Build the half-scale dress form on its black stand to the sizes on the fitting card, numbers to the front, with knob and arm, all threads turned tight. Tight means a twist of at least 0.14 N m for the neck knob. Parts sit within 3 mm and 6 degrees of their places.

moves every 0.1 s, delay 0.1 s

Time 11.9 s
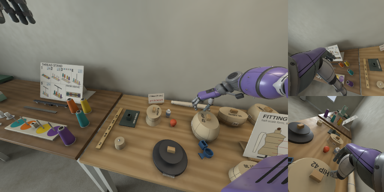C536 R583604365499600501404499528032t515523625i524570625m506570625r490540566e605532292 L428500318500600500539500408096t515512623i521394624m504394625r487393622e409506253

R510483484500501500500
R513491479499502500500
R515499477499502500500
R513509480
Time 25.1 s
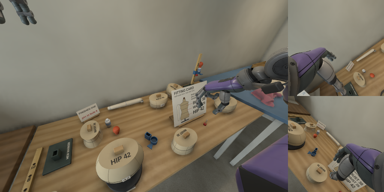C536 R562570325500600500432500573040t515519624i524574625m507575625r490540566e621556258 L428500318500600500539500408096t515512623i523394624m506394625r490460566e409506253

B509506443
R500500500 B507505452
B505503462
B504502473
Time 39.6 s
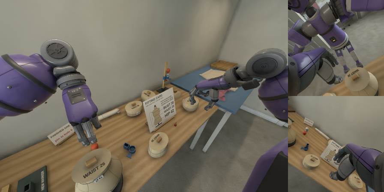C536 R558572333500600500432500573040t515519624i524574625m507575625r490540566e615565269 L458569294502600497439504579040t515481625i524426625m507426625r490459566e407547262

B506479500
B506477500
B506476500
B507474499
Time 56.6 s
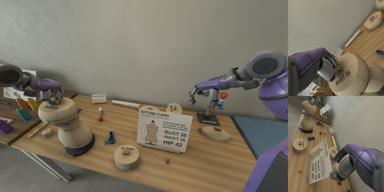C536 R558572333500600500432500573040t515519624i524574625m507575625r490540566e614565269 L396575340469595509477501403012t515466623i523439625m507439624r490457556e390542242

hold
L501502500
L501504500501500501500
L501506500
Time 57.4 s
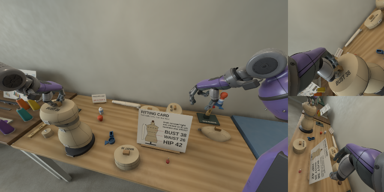C536 R558572333500600500432500573040t515519624i524574625m507575625r490540566e614565269 L396579341468594510477502403012t515466623i523439625m507439624r490457556e389544241

L500505500
L500506500
L500506499i499515494m498516492
L500506500
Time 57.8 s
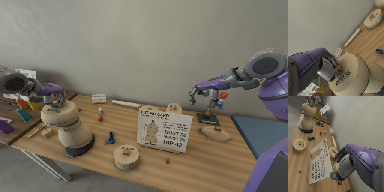C536 R558572333500600500432500573040t515519624i524574625m507575625r490540566e614565269 L396581341468594509477502403012t515466623i523439625m507439624r490457556e389545241

L500505500
L501506500
L501504500i497514495
hold
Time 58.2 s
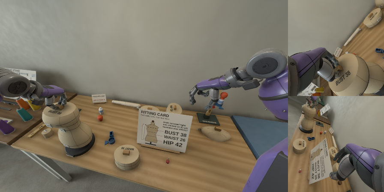C536 R558572333500600500432500573040t515519624i524574625m507575625r490540566e614565269 L396583341468594510477502403012t515466623i525439625m505439624r490457556e389546241

hold
R509507504500501500500 Lt502478491i498510496m500511495
R520515508500502500500 L499501500499501500500t500493498i500503499m500503499
R535524514500507500500 L500501500t500501500i500499500m500499500
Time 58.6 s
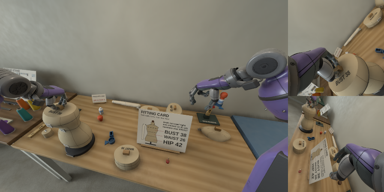C536 R561574334500600500433500574040t515519624i524574625m507575625r490540566e614568267 L396584341468594510477502403012t515466623i524439625m506439624r490457556e390546241

R546529518500513500500 L500499500500500500500t500501500i500499500m500499500
R552532521500519500500 L500491500t500502500i500498500m500498500
R552529521501522500500 L500483499t500502500i500498500m500498500
R550526520501524499500 L502480494500499500500t500507500i500494500m500494500r500501502
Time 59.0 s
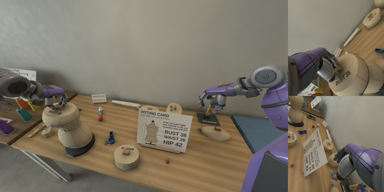C536 R579586342499600500449500586040t515519624i524574625m507575625r490540566e612576261 L396581341468594510477502403017t515469623i524436625m506436625r490457556e389545241

R549525519501526499500 L504484486499499499500t500511500i500490500m500490500r500501505
R548525519501528499500 L509487470499497496500t500510501r500501505
R547526519501528499500 L513490454498494492500r500501505e484494466
R547529518501527499500 L516494445497491489500m501498501r500501505e483495460
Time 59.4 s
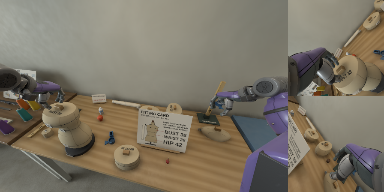C536 R599596350499600500483499599040t515519624i524574625m507575625r490540566e610579259 L399575332471595508480502402037t515479624i524427625m506427625r490458561e385543232

R545532518501526499500 L516496445497489487500i499499500r500501504e486496460
R543540518501524499500 L517500446497488485500r500501503
R538545516501521499500 L516499447497488485500
R527552511501516499500 L516500446497490487500
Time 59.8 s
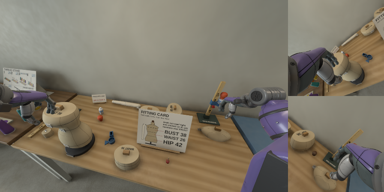C536 R617611357500600501518499598040t515519624i524574625m507575625r490540566e608582262 L407574310488599502495502400040t515481624i524426625m507425626r490460566e380542215

R518555508501511499500 L515498447498492490500
R508546504 L513498458499495494500
R502531502501502499500 L509499473499498497500
R500516502 L505499487
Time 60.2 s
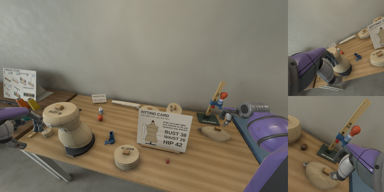C536 R623631360500600501530499595040t515519624i524574625m507575625r490540566e603587263 L413573291499600500505500400040t515481624i523426625m507425626r490460566e379540201

hold
hold
R500500500 L500501500
hold
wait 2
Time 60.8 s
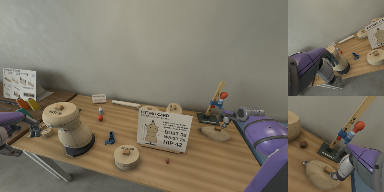C536 R623634360501600502531498595040t515519624i524574625m507575625r490540566e603587263 L414573289500600499505499400040t515481624i523426625m507425626r490460566e379540200

R501500500
hold
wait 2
R500507500t500501500i500499500m500499500
R499515500500500501500t500509499i499495499m499495499r500500499
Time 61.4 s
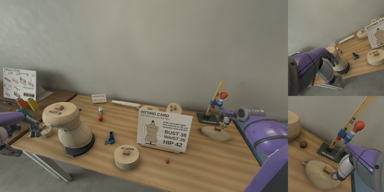C536 R624634360501600502531498595040t515519624i524574625m507575625r490540566e603587263 L414573289500600499505499400040t515481624i523426625m507425626r490460566e379540200

R499524500t500502500i500498500m500498500r500501500
R499526500t500506499i500497499m500497499
R499523500t501518495i499491498m500491497r500500498
R499515500t500502500i500499500m500498500r500499500
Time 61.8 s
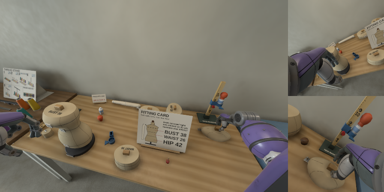C536 R623644360500600501531499595024t515529623i523568624m506569624r490541565e600590264 L414573289500600499505499400040t515481624i523426625m507425626r490460566e379540200

R500507500t501510498i500494499m500494499r500500498
Rt499488503i501504501m500504502r500500501
Rt500491502r500500501
hold
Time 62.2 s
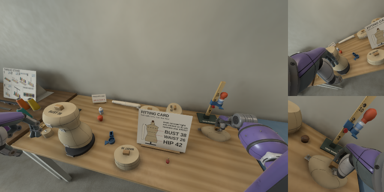C536 R623646360500600502531498595027t515526624i524569625m506569625r490540565e599590264 L414573289500600499505499400040t515481624i523426625m507425626r490460566e379540200

Rt500502501i500499501m500498501
Rt500510500i500492500m500491500
Rt500506500i500489500m500489500
Rt500505500i500495500m500494500
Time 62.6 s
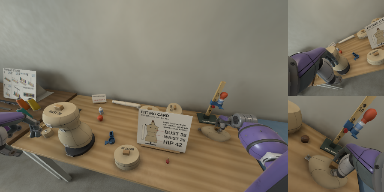C536 R623646360500600502531498595017t515531625i524563625m506562626r490540566e599590264 L414573289500600499505499400040t515481624i523426625m507425626r490460566e379540200

Rt500499500i500496500m500502500
Rt501515495i499496498m500495497r500500499
Rt503528489i498489496m499487494r500500497
Rt504536482i497484493m499482491
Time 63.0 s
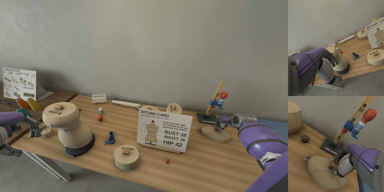C536 R623646360500600502531498595013t515533624i524561625m506561625r490540565e599590264 L414573289500600499505499400040t515481624i523426625m507425626r490460566e379540200

R500498500t504534483i497483493r500500497
R500490500i497482493r500500497
R500478500t504533484m498482491
R501460501r500500497
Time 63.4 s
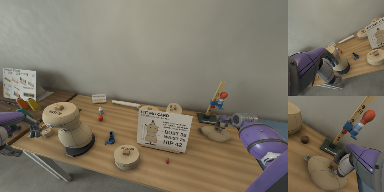C536 R623642360500600502531498595012t515534623i524561625m507561625r490540561e600589263 L414573289500600499505499400040t515481624i523426625m507425626r490460566e379540200

R501445501
R500437500t504531485i497483493m499483492r500501497
R500437500
R500439500t503530487i497484494m499484493
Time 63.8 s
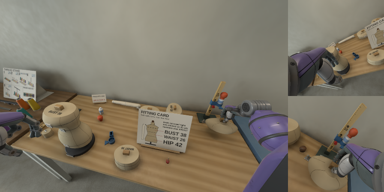C536 R623618360500600502531498595012t515534624i524561625m507561625r490541557e606582263 L414573289500600499505499400040t515481624i523426625m507425626r490460566e379540200

R500443501t503529487r500501499
R500457500
R500471500t503528488i498485494r500501499
R500487500
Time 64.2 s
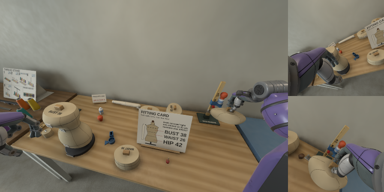C536 R623600360500600502531498595012t515534624i523561625m506561625r490542556e610576266 L414573289500600499505499400040t515481624i523426625m507425626r490460566e379540200

R500495501
Rt503527488m499486493r500501500
hold
hold
Rt503529487m499485492 B502502500
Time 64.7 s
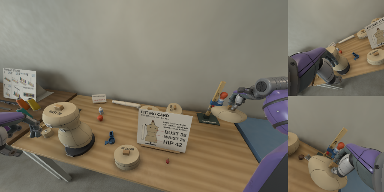C536 R623598361500600502531498595012t515534624i523561625m506561625r490543556e610575266 L414573289500600499505499400040t515481624i523426625m507425626r490460566e379540200

B506506500
B510511500
B514516500
Rt503531486i498484494m500485493 B519521500
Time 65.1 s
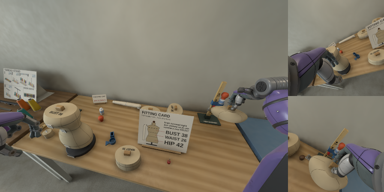C536 R623599361500600502531498595012t515534624i523561625m505560625r490543556e608575267 L414573289500600500505500400040t515481624i523426625m507425626r490460566e378540200

B522525500
Rm500484492 B526528500
Rt503530486 B529531500
B531534500
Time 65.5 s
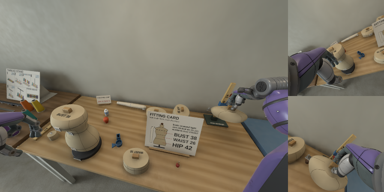C536 R623598361500600502531498595012t515534624i523561625m505560625r490543556e608575267 L414573289500600500505500400040t515481624i523426625m507425626r490460566e377540201

B533536500
Rt502529487m500485493 B534538500
B536539500
B536539500
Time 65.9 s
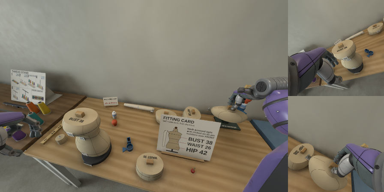C536 R623598361500600502531498595012t515534624i523561625m505560625r490543556e608575267 L414573289500600499505499400040t515481624i523426625m507425626r490460566e377540201

B537540500
B536540500
B534538500
B532536500
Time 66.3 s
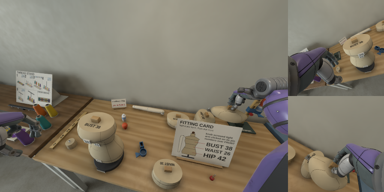C536 R623598360500600502531498595012t515534624i523561625m506561625r490543556e608575267 L414573289500600499505499400040t515481624i523426625m507425626r490460566e378540200

R502500499 B530534500
Rt502528488i498485494 B528530500
B525527500
B522524500
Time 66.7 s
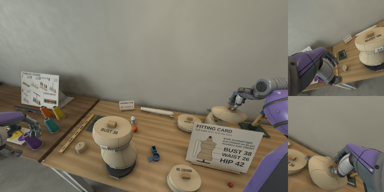C536 R623598360500600502531498595012t515534624i523561625m506560625r490543556e609575267 L414573289500600499505499400040t515481624i523426625m507425626r490460566e378540200

B518519500
B514515500
B510511500
B505506500
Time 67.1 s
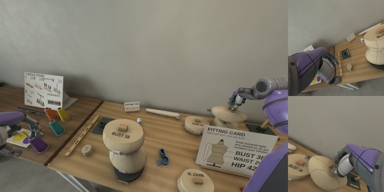C536 R623598360500600502531498595012t515534624i523561625m506560625r490543556e610575266 L414573289500600499505499400040t515481624i523426625m507425626r490460566e379540200

hold
hold
hold
hold
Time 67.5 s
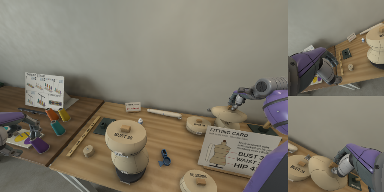C536 R623598361500600502531498595012t515534624i523561625m506560625r490543556e610575266 L414573289500600499505499400040t515481624i523426625m507425626r490460566e379540200

hold
R489496497
R476493494
R456487492
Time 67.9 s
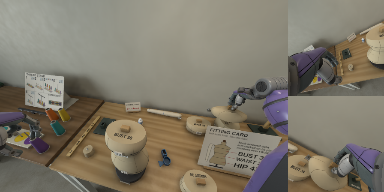C536 R621598360500600502531498595012t515534624i523561625m506560625r490543556e610576265 L414573289500600499505499400040t515481624i523426625m507425626r490460566e379540200

R440482491
R432477493500499500500
R429476495
R430476495
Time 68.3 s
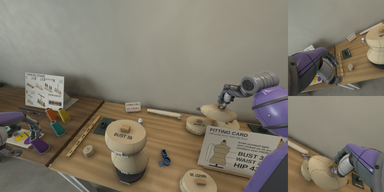C536 R596590356501600502530498595012t515534624i523561625m506560625r490543556e609575269 L414573289500600499505499400040t515481624i523426625m507425626r490460566e379540200

R431477494499498501500
R430476492
R431477490500498501500e494469535
R434478487t501528488e486476538
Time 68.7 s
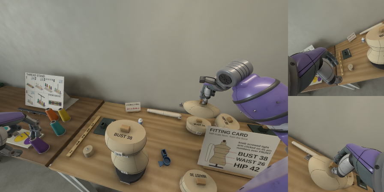C536 R568581353501600502529498596012t515534624i523561625m506560625r490543556e607566282 L414573289500600499505499400040t515481624i523426625m507425626r490460566e379540200

R437480485500498501500e472491541
R440481484e467496541
R447483485500498500500e474481535
R452485484e482464530
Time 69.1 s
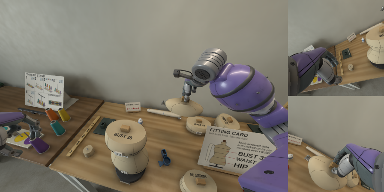C536 R543573346500600502527498596012t514534624i523561625m506561625r490543556e596561297 L414573289500600499505499400040t515481624i523426625m507425626r490460566e380540200

R455486482e483454527
R454487480499499501500e481452525
R450487477499498501500e472451525
R446486474e462449525
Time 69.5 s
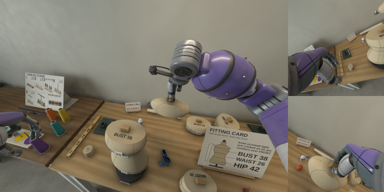C536 R524568338501600502525498597012t514534624i523561625m506561625r490543556e586542308 L414573289500600499505499400040t515481624i523426625m507425626r490460566e379540200

R442485469e451449524
R440485466500499500500e442452520
R439486462e436452513
R440489460499499500500e435449503
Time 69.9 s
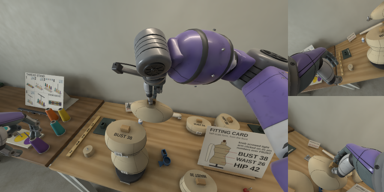C536 R500562325501600502523497597012t514534624i523561625m506561625r490543556e563521316 L414573289500600499505499400040t515481624i523426625m507425626r490460566e379540200

R450494465e445456496
R464499474e458469493
R481506485e478484494
R493509494e490491496
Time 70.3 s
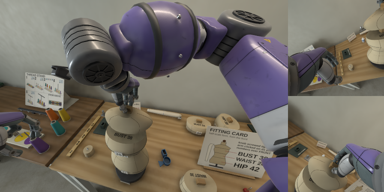C536 R482561312501600502523498597012t514534624i523561625m506561625r490543556e544508314 L414574289500600499505499400040t515481624i523426625m507425626r490460566e380540200

R499509499e498498499
R500502501
hold
hold
